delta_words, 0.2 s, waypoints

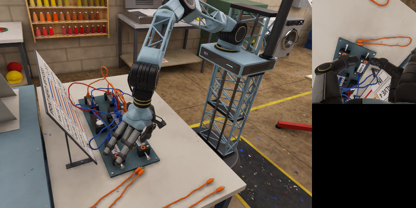R -21 577 614, -4 100 -4, -65 -6 -76, 27, tips 0 -26 158, 30 125 156, 0 24 160, -30 125 157. Base. Camera 746, 4 54 84, 100 -8 0

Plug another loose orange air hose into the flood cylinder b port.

R right 0 tipaway 0 open 1t500500500i500500499m500501500r500500499 B513500500
